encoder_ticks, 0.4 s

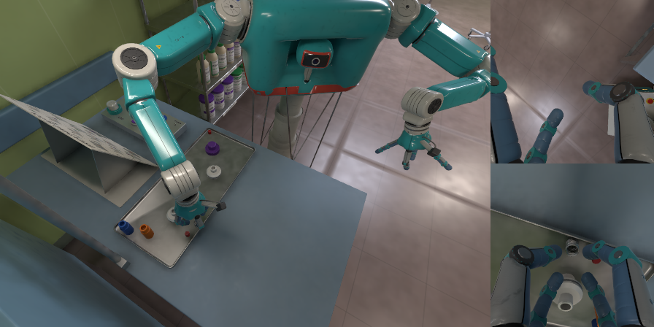R joints 65 67 -84 80 92 -66 89, 495 -422 914, 0 1 -100, 46 -89 0, 35, tips 0 -25 123, 25 0 123, 0 24 123, -24 0 123. L joints 57 56 -63 123 -124 103 25, 418 273 993, 27 28 -92, 66 -75 -4, 36, tips 0 25 124, 96 0 108, 0 -24 123, -96 0 108. Torso joints 538. Base. Camera 793 -332 1578, -58 10 -81, 13 99 3
2793,2806,1091,2960,3099,1298,3061,35,0,-25,123,25,0,123,0,24,123,-24,0,123,2701,2686,1336,3451,631,3219,2327,36,0,25,124,96,0,108,0,-24,123,-96,0,108,538,0,0,2048

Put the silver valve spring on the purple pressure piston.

2768,2771,1069,2920,3091,1343,3053,35,0,-25,123,25,0,123,0,24,123,-24,0,123,2701,2686,1337,3451,632,3219,2327,36,0,25,124,96,0,109,0,-25,123,-96,0,108,538,0,0,2048
